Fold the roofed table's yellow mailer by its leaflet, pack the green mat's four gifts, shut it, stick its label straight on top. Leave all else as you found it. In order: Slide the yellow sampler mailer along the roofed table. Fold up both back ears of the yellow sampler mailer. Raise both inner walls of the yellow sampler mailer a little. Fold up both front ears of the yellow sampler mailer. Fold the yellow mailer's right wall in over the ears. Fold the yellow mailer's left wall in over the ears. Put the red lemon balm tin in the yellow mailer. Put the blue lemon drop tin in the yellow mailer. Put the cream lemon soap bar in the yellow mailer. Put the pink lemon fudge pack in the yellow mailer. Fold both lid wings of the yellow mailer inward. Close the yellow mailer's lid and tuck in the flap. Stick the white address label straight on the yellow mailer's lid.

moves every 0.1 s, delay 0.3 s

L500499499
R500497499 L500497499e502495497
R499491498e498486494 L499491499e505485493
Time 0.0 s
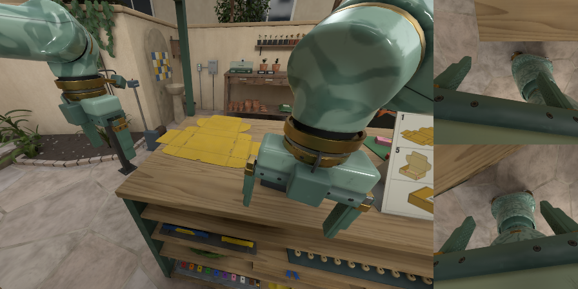C532 R527557285500600500591500459110e593512257 L439551322500600500591499458110e387494270 E525533

R499484497501500500500e496475489 L499484498501500500500e506475491
R499478498e495470487 L499478497e506469491
R500474498e494468487 L499474497e507468492
R500475499e494471488 L500475499e506471494
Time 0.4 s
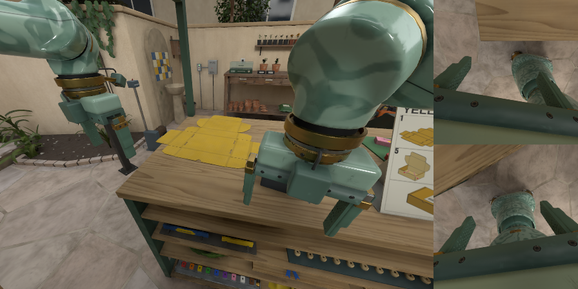C532 R528556286500600500591500459110e593509255 L439550323500600500591500458110e390490269 E525533

R500478500e495475490 L500478500e504474496
R500478500e495476491 L500479500e502477498
R500480500e495477492 L500480500e502477498
R500479499e495476492 L500479500e501477498
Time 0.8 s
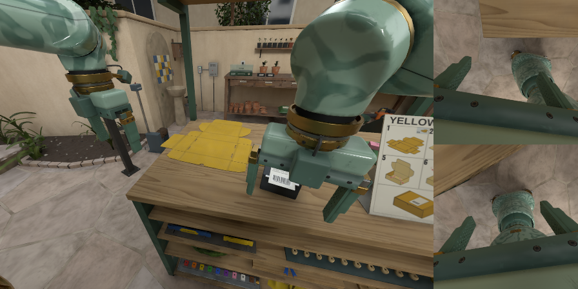C532 R530555290500600500591500459110e593506255 L441549327500600500591500458110e394487271 E525533

R500480499e495477492 L500480499e501477498
R500480500e495477492 L500480500e502477498
R500481500e495478493 L500480500e501479499
R500481500e495478493 L500480500e501480500
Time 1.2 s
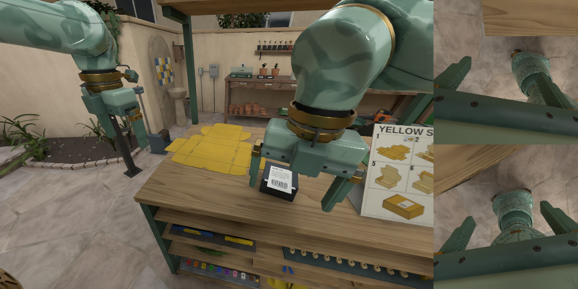C532 R532555294500600500591500459110e593506256 L443549331500600500591500458110e397488275 E525533

R500481500e495478494 L500481501e501480501
R500484501e496480495 L500485501e501481502
R501490501e497485497 L500491500e500485503
Re499494499 L501497500499500500500
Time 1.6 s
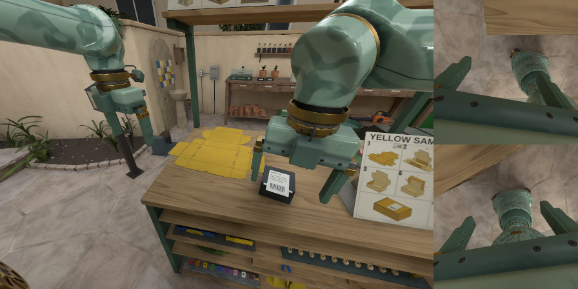C532 R534556299500600500591500459110e593504256 L445550336500600500591500458110e400486279 E525533

R501500500500500500500
hold
hold
R499498499 L499498499
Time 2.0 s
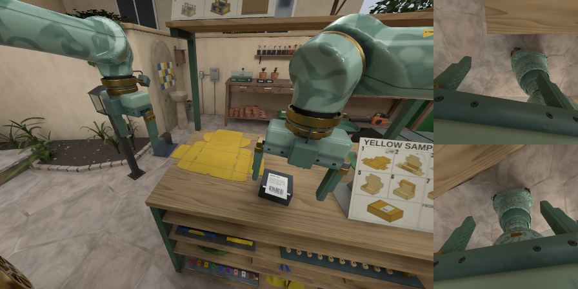C532 R535559301500600500591500459110e593505258 L446553338500600499591499458110e401487282 E525533

hold
L498500499500500499500
L494502499500499498500
L488505498500498497500
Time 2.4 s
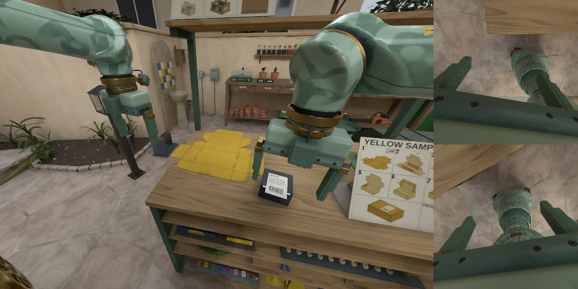C532 R535558301500600500591500459110e593505258 L446552338500600499591499458110e401487282 E525533

L483509496499498495500
L481514495498498493500
L481519493497498492500
L483524491496499491500
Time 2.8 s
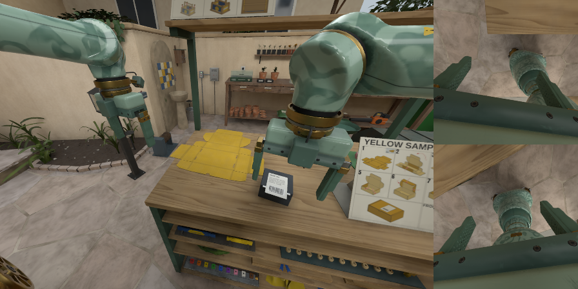C532 R535558301500600500591500459110e593505257 L443554338504600499592496460110e398489281 E525533

L489530489495500489500e470540497
L497536487494502487500e471549501
L507540486494505486500e475554505
L519541485494508486500e482557511
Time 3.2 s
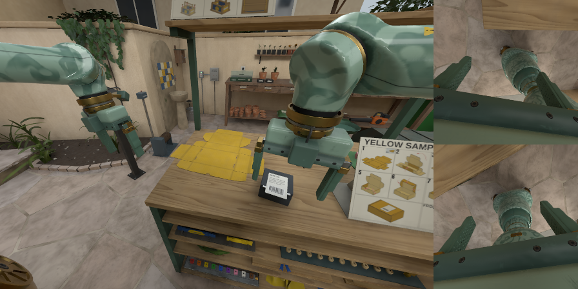C532 R535558301500600500591500459110e593505258 L435565334520598494590479463110e382505278 E525533

L530539485494509487500e490557516
L538535486494508490500e499558523
L542528489494506493500e508550528
L544521493495504497500e515543532
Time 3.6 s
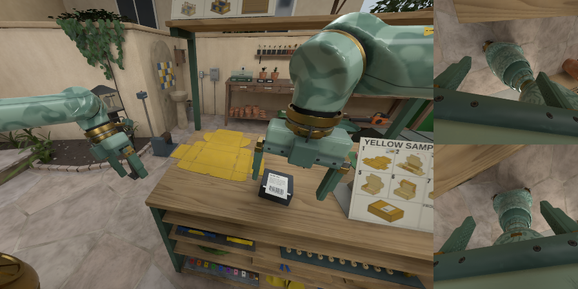C532 R535558301500600500591500459110e593505258 L440581328538591483581459458110e375523280 E525533

L542516497496501501500e521533533
L542510501499499504500e527521535
L540506503501499507500e529512535
L538503503503498509500e532505534
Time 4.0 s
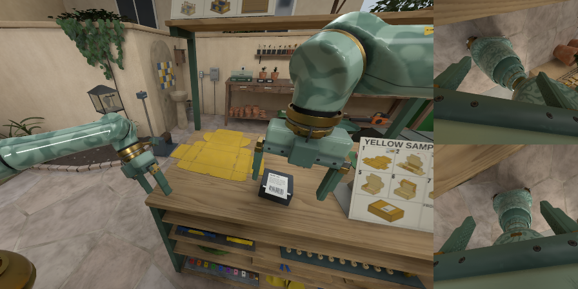C532 R535558301500600500591500459110e593505257 L458593324543586472573448456110e378546292 E525533

L536500504505498510500e534497533
L531497505507498511500e535490530
L527495506509498511500e534485526
L523494507511497510500e531480521
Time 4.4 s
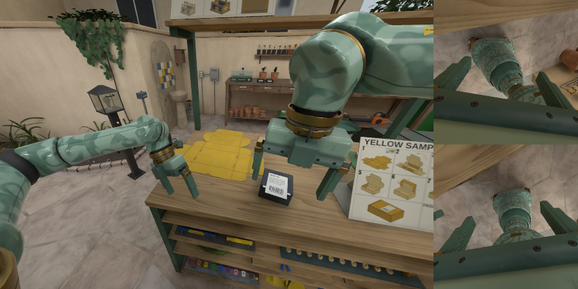C532 R535558301500600500591500459110e593505257 L476596325533591474580458457110e390552307 E525533

L519493508511497509500e529478517
L515492508511497509500e525478513
L512491508511497508500e523479510
L509491508510497506500e517480506
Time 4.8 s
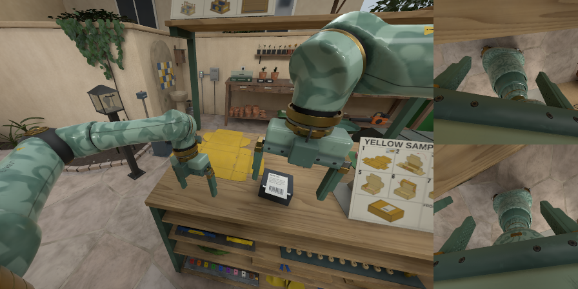C532 R535558301500600500591500459110e593505257 L487594328518598488587478455110e405546319 E525533

L506493507509497505500e514484504
L504494505507498503500e509487502
L502496503504499502500
L501498502
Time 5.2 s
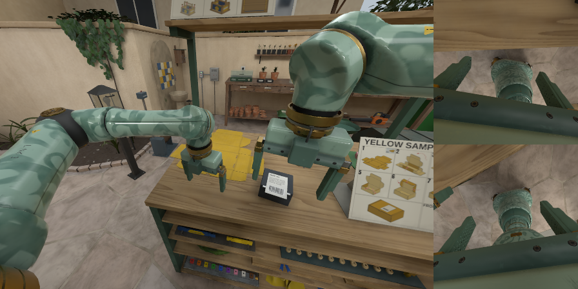C532 R535558301500600500591500459110e593505257 L492591333506600506591497458110e417535324 E525533

hold
hold
hold
hold
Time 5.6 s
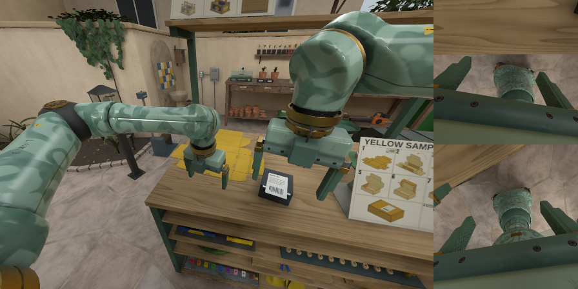C532 R535558301500600500591500459110e593505257 L493590334504599509591500459110e418533324 E525533

hold
L500499498
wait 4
R498500499499501502500
R494500498499503504500e501501500
R491501497499505506500e502499498
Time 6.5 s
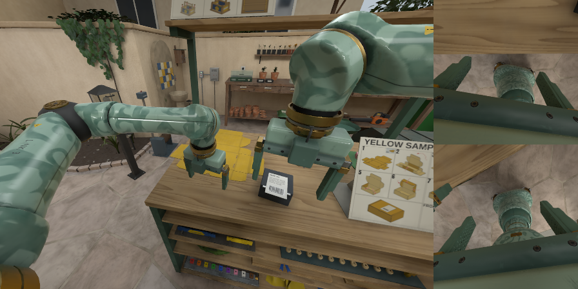C532 R535558301500600500591500459110e593505257 L493589333504599509591500459110e419533324 E525533

R488501496498507509500e504501498
R484499496497509512500e505502498
R480498496496511514500e506505499
R477496495495514517500e508506498
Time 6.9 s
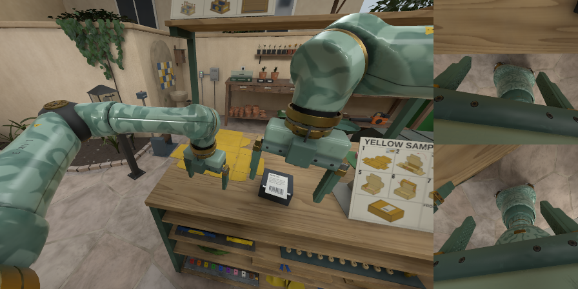C532 R532559300493600499588506454110e594506257 L493590333504599509591500459110e419533324 E525533

R474493495493517520500e509504496
R471489496491520522500e509504496
R469484497488523524500e510506496
R468478499484526527500e511508496
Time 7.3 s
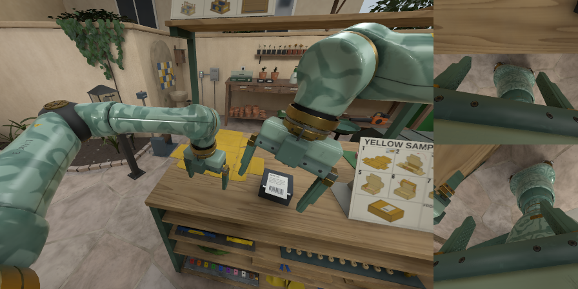C532 R524558299474596496578518440110e596507256 L493590333504600509591500459110e419533324 E525533

R470472503481528528500e512508495
R473466508477530530500e512509495
R478460513472533532500e514511494
R486457521468535533500e514512494
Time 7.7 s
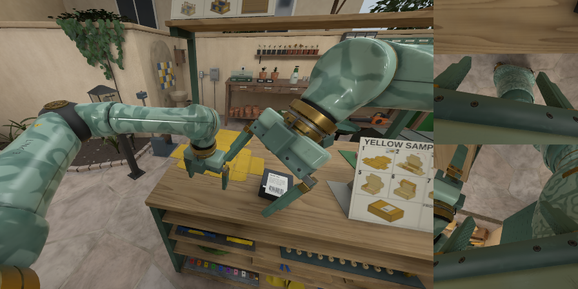C532 R509550298436576495537525411110e601510254 L493590333504600509591500459110e419533324 E525533

R495456529464535535500e513510493
R506458536460535537500e513511493
R519463543457536538500e515512491
R531472546454536539500
